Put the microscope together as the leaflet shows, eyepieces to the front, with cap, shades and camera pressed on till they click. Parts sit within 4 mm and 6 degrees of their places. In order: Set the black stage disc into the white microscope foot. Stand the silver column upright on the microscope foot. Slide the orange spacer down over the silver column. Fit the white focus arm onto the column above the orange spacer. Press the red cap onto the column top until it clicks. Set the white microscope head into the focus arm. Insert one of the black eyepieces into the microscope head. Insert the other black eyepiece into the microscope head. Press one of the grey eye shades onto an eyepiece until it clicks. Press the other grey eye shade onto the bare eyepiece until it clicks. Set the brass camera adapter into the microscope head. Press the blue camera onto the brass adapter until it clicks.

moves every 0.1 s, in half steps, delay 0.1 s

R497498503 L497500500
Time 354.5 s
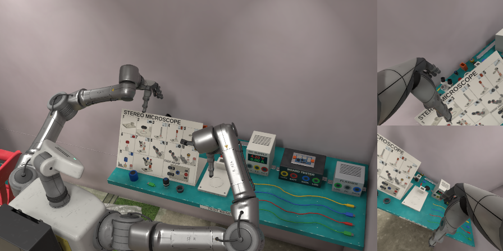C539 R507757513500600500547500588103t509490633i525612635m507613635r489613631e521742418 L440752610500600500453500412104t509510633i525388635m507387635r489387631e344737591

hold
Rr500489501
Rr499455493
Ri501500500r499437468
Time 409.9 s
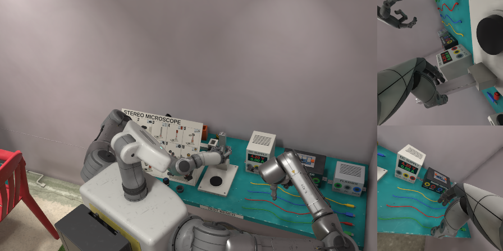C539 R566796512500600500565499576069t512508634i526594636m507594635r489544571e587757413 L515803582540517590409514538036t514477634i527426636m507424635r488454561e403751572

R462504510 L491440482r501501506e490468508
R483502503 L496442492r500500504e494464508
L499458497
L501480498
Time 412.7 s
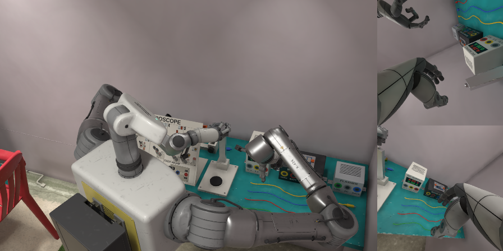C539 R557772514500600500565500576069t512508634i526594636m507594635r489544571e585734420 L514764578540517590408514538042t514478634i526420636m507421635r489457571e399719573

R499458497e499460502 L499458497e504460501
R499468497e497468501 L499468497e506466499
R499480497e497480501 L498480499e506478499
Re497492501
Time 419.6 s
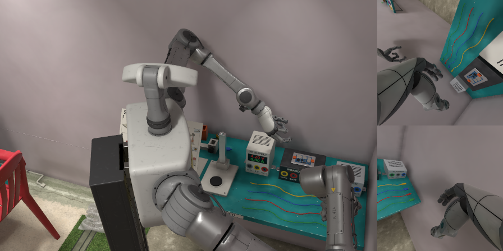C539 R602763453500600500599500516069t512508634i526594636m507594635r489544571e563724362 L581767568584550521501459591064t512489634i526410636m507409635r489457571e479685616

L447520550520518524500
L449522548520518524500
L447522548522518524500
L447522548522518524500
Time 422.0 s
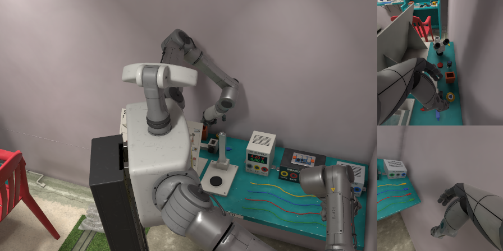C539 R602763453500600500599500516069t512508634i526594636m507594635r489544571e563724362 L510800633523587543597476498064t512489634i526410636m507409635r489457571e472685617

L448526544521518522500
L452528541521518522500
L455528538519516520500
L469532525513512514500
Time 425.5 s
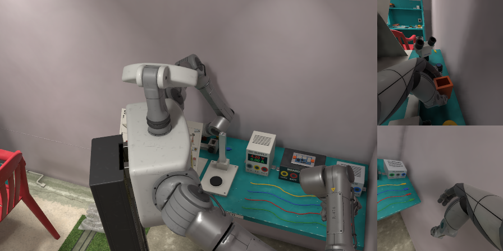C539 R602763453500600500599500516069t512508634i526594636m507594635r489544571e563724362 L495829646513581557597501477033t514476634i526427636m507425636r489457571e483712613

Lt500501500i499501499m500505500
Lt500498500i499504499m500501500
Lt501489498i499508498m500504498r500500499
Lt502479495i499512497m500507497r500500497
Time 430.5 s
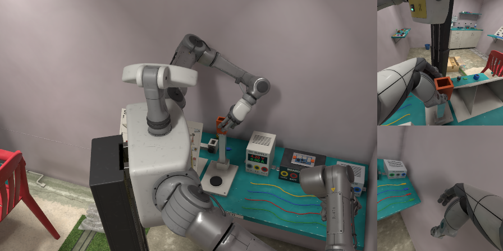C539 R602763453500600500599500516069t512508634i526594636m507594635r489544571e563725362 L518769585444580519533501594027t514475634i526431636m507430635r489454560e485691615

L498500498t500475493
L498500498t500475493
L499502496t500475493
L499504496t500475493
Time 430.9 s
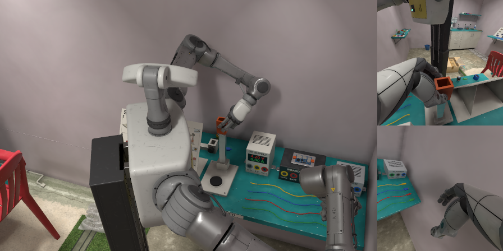C539 R602763453500600500599500516069t512508634i526594636m507594635r489544571e563725362 L518769586443580519533501594027t514475634i526431636m507430635r489454560e486691615

L498506498t500475493
L498508498t500475493
L497508497t499475493
L499506496t499475493
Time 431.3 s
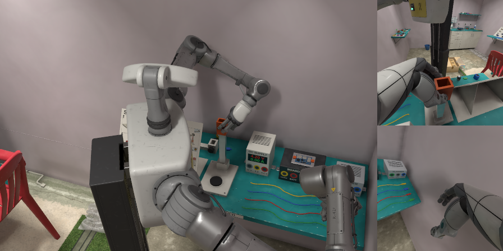C539 R602763453500600500599500516069t512508634i526594636m507594635r489544571e563725362 L518771586443580519533501594027t514475634i526431636m507430635r489454560e486692615

L500506498t499475493
L498508498t499475493m500509497
L497508497t499475493
Lt499475493
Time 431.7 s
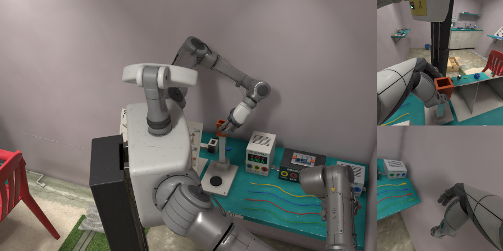C539 R602763453500600500599500516069t512508634i526594636m507594635r489544571e563725362 L518773586443580519533501594027t514474634i526431636m507430635r489454560e487693615

Lt499475493
Lt499475493
Lt499475493m499510496
L498502498t499475493
L500518498t499475493i499513496
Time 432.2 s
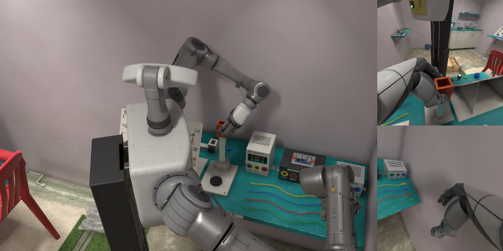C539 R602763453500600500599500516069t512508634i526594636m507594635r489544571e563725362 L518774586443580519533501594028t514474634i526431636m507430635r489454560e487694615

L499536496t499475493
L498548498t499475493m500509496
L498554498t499475493
L499556496t499475493
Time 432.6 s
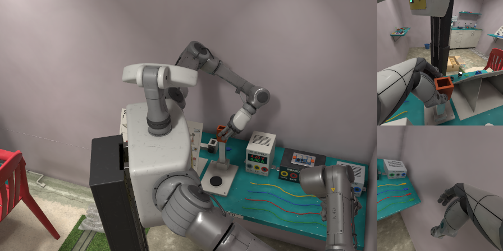C539 R602763453500600500599500516069t512508634i526594636m507594635r489544571e563725362 L518783586443580519533501594027t514475634i527431636m507430635r489454560e489698614

L499556496t499475492
L497556497t499475493
L497556497t499475493
L499556496t499475493
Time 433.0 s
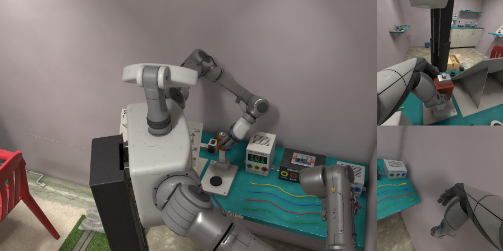C539 R602763453500600500599500516069t512508634i526594636m507594635r489544571e563725362 L518796586443580519533501594027t514474634i527431636m507430635r489454560e492706612

L500556498t499475493
L500556498t499475493e523536483
L497554497t499475493
L499542496t499475493
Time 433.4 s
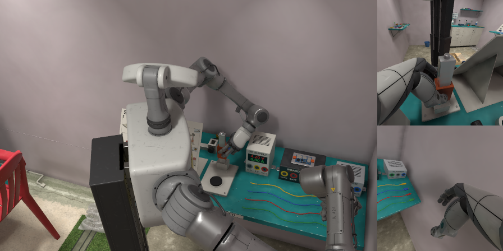C539 R602763453500600500599500516069t512508634i526594636m507594635r489544571e563724362 L518809586443580519533501594027t514474634i527431636m507430635r489454560e496715609

L497530497t499475493
L497514497t499475493
Lt499475493
Lt499475493
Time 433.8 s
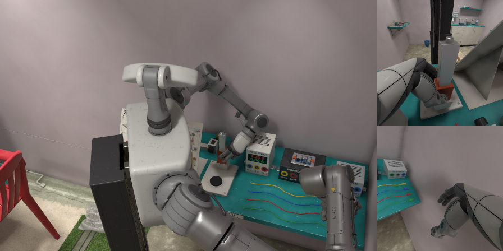C539 R602763453500600500599500516069t512508634i526594636m507594635r489544571e563724362 L518815585443580519533501594027t514475634i527431636m507430635r489454560e497720607

L500498498500500500500t499475493
Lt499475493
Lt500475493i497513496
Lt499481495i498510497m499507497
Lt500494499i499503499m500502499
Lt500501500i501500500m500499500
L499498496i500499500
Lt500501500m500499500
Li500499500
L498494498t500502500i500497500m500497500
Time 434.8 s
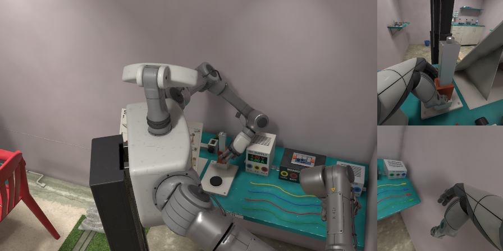C539 R602763453500600500599500516069t512508634i526594636m507594635r489544571e563724362 L518815585443580519533501594032t514477634i527430636m507428635r489454560e498720607

L498478498t499505500i500493500m500493500r500501503
L500460498t499507499i499489499m500491500r500502506
L499450496t499504500r500502508
L501446496t500501500i499495499r500502507
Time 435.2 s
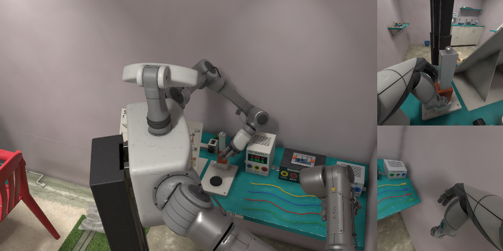C539 R602763453500600500599500516069t512508634i526594636m507594635r489544571e563724362 L518809585443580519533501594045t513482634i527421636m507421635r489455564e497717608

L512446489t500497500i499499500r500501505
L528450478
L544464458r500500502
L556478437
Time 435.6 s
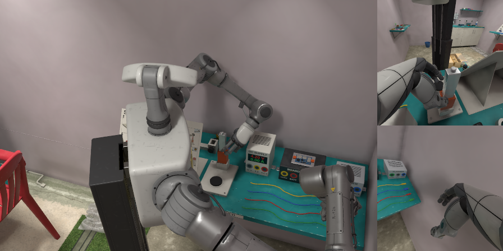C539 R602763453500600500599500516069t512508634i526594636m507594635r489544571e563724362 L523799582444580519533501594046t513481634i526418636m507419635r489457570e496710610

L557490422
L552496417
L541498417
L533496423
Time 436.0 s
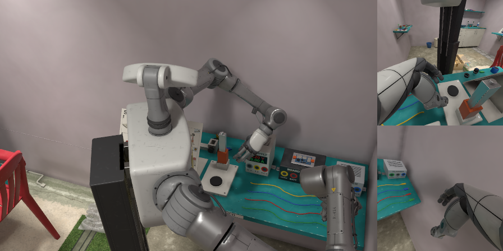C539 R602763453500600500599500516069t512508634i526594636m507594635r489544571e563724362 L535797566443580519533501594045t514480634i526418636m507419635r489457571e507714604

L521498438
L513498456
L506498478
hold
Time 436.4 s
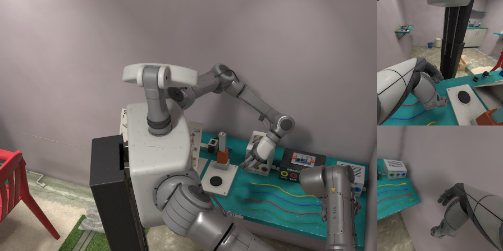C539 R602763453500600500599500516069t512508634i526594636m507594635r489544571e563724362 L540797554443580519533501594045t514480634i526418636m507419635r489457571e514717600

hold
hold
hold
B499500500
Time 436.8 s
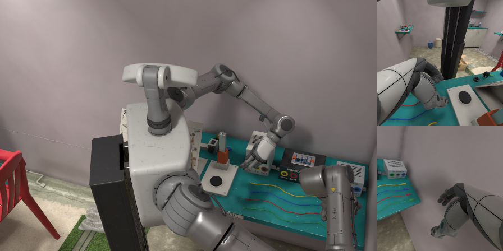C539 R602763453500600500599500516069t512508634i526594636m507594635r489544571e563724362 L540797554443580519533501594045t514480634i526418636m507419635r489457571e514718599

B492500500
B479500499
B464500499
B452500498
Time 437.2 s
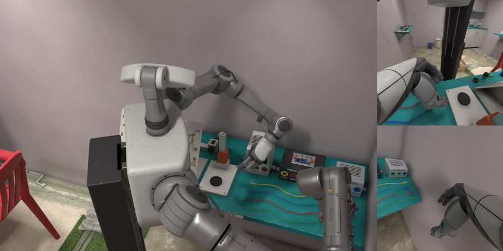C539 R597764452500600500599500516069t512508634i526594636m507594635r489544571e559724361 L536798553443580519533501594045t514480634i526418636m507419635r489457571e510717599

B444499498
B442499498
B445500499
L508502498 B451500498
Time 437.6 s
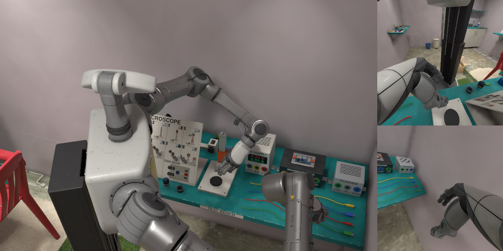C539 R571762446501600500599499516069t512508634i526594636m507594635r489544571e536724357 L510796548444580519533501594045t514480634i526418636m507419635r489457571e488717595

B461500498
B475500499
B490500500
hold
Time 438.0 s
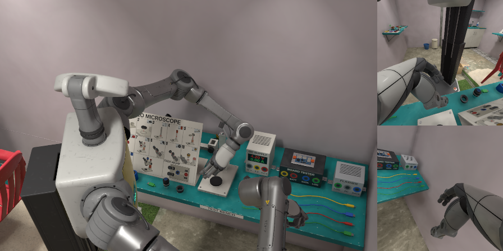C539 R557762444501600500599499515069t512508634i526594636m507594635r489544571e519725354 L496797546444580520534501594045t514480634i526418636m507419635r489457571e472718591

hold
hold
hold
hold
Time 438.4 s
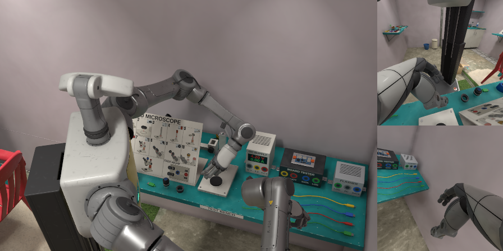C539 R559763444500600500599500515069t512508634i526594636m507594635r489544571e518724354 L498797546443580520534501594045t514480634i526418636m507419635r489457571e472718591

hold
hold
hold
hold
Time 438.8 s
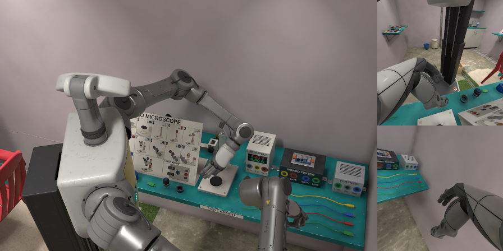C539 R558763444500600500599500515069t512508634i526594636m507594635r489544571e518724354 L497797546443580520534501594045t514480634i526418636m507419635r489457571e472718591

L497478507500502498500t500502500i500498500m500498500
L498456519498508498500t499505500i500495500m500494500
L502446547493518497500t499508500i500491500m500491500
L506446572488526494500t499509500i500491500m500491500
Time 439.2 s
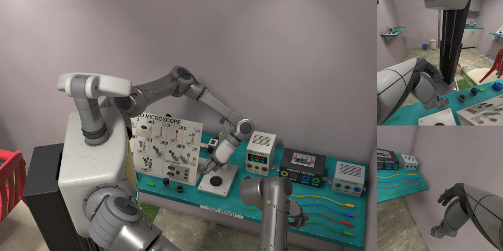C539 R558763444500600500599500515069t512508634i526594636m507594635r489544571e518724354 L497791549445581521538502592052t513483634i526415636m507415635r489457571e471715593

L509450586487532495500t499506500
L510452590488534494500
L509452592488534494500
L508454590488534494500e503458505
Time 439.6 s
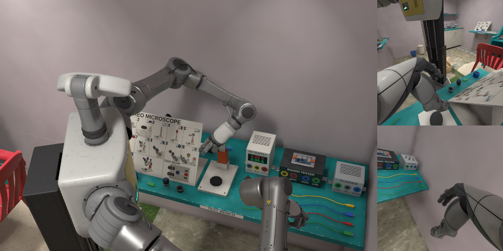C539 R558763444500600500599500515069t512508634i526594636m507594635r489544571e518724354 L500781569455586524559508581066t512490634i526408636m507408635r489457571e469706596

L508452590488536494500e509446502
L509452592488536494500e514440499
L509452592488534494500e514436497
L509452592488534494500e511440493
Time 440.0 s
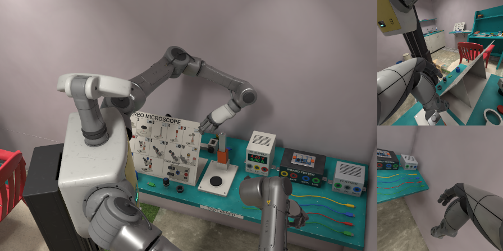C539 R558763444500600500599500515069t512508634i526594636m507594635r489544571e518725354 L502772589465590525577513562066t512490634i526408636m507408635r489457571e468695598

L508456590488534494500e507450494
L507464585488534494500
L507478576488536492500
L505498567488536492500
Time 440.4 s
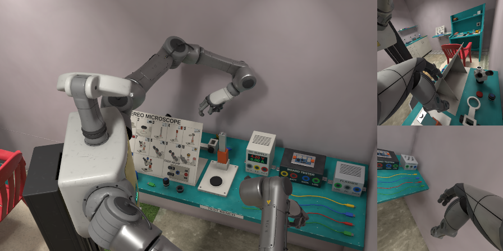C539 R558763444500600500599500515069t512508634i526594636m507594635r489544571e518724354 L505764608476594523591514540066t512490634i526408636m507408635r489457571e468684598

L504518552490534494500
L503538538490534494500
L500560527488536492500
L497578515488536492500
